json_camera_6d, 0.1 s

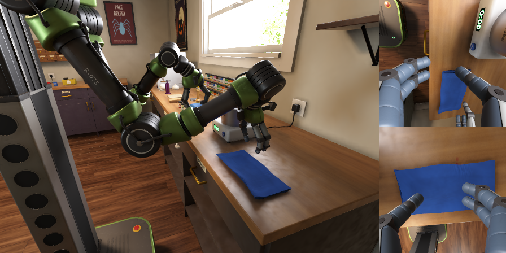R 217 56 609, 21 88 42, 30 35 -89, 60, tips 0 -39 146, 12 38 147, -12 38 146. L 34 -83 757, 19 89 41, 94 -29 20, 38, tips 0 28 145, 12 -27 147, -12 -27 146. Camera 1257, -2 -93 -38
{"right": {"position": [0.217, 0.056, 0.609], "rotation": [0.931, -0.315, 0.185, 0.296, 0.354, -0.887], "gripper": 0.060, "thumb": [0.000, -0.039, 0.146], "index": [0.012, 0.038, 0.147], "middle": [-0.012, 0.038, 0.146]}, "left": {"position": [0.034, -0.083, 0.757], "rotation": [-0.297, -0.350, 0.888, 0.935, -0.294, 0.197], "gripper": 0.038, "thumb": [0.000, 0.028, 0.145], "index": [0.012, -0.027, 0.147], "middle": [-0.012, -0.027, 0.146]}}

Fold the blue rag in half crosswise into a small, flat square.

{"right": {"position": [0.219, 0.059, 0.612], "rotation": [0.936, -0.293, 0.195, 0.296, 0.353, -0.888], "gripper": 0.060, "thumb": [0.000, -0.039, 0.146], "index": [0.012, 0.038, 0.147], "middle": [-0.012, 0.038, 0.146]}, "left": {"position": [0.034, -0.083, 0.757], "rotation": [-0.297, -0.350, 0.888, 0.935, -0.294, 0.197], "gripper": 0.038, "thumb": [0.000, 0.029, 0.145], "index": [0.012, -0.028, 0.146], "middle": [-0.012, -0.027, 0.146]}}
